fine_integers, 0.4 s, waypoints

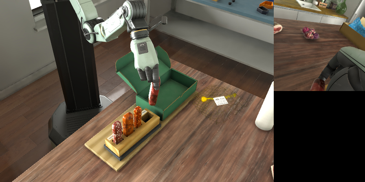R 722 280 209, 5 23 -97, 98 -21 0, 26, tips 19 25 149, 19 87 150, 8 54 76, -14 52 67. Base. Camera 1450 14 843, -72 19 -67, 26 97 0
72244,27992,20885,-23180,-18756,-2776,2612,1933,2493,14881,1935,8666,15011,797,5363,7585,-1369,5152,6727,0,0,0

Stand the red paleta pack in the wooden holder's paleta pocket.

74690,25246,20083,-27386,-12584,-3522,1062,2030,3455,14664,2065,7698,14815,800,5286,7647,-1365,5070,6779,5,0,-2
